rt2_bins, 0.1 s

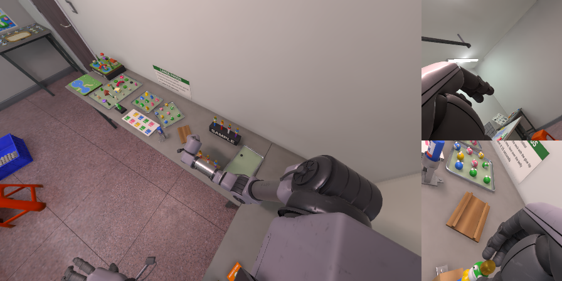R 534 -345 163, -2 0 -100, 72 -70 -1, 21, tips 15 29 124, 22 65 125, 5 65 125, -11 40 66, -27 37 59. L 443 257 383, 75 26 -61, -59 -17 -79, 96, tips 15 12 123, 26 -105 124, 5 -106 125, -16 -106 122, -40 -102 103. Base. Camera 197 -55 983, 28 -42 -87, -83 -55 0

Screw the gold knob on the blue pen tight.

0 128 128 128 128 128 170 199 128 128 128 128 128 128 128 128 128 128 128 128 128 128 128 128 128 128 128 128 128 0 128 128 128 128 128 128 128 128 128 128 128 128 128 128 128 128 128 128
